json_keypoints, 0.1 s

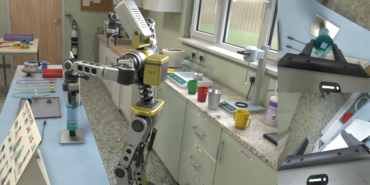R 363 -240 1250, 0 0 -100, 0 100 0, 110. L 214 508 1052, 1 0 -100, -75 66 -1, 60. Base. Camera -599 1704 1595, 33 -89 -31, -93 -37 6
{"right": {"points": [363.2, -240.0, 1369.5, 363.2, -304.9, 1249.5, 363.4, -174.9, 1249.6]}, "left": {"points": [213.0, 507.9, 1172.1, 183.6, 534.1, 1051.9, 243.7, 481.0, 1052.4]}, "base": [0.0, 0.0, 0.000]}

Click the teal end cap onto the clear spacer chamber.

{"right": {"points": [363.5, -239.1, 1370.2, 363.5, -304.1, 1250.2, 363.7, -174.1, 1250.2]}, "left": {"points": [212.9, 507.6, 1173.1, 175.9, 539.8, 1053.1, 249.5, 474.8, 1053.1]}, "base": [0.2, 0.0, 0.000]}
